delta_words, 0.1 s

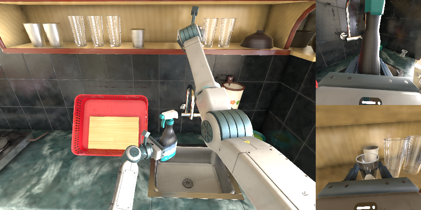R 159 84 833, 21 7 98, 98 0 -21, 58. L 53 545 604, 77 17 61, 62 0 -79, 56. Head 2 29. Camera 959, 0 49 87, 100 0 0

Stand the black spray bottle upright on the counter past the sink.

R up 5 near 2 tipaway 0 close 3 L up 2 near 2 tipaway 0 close 7
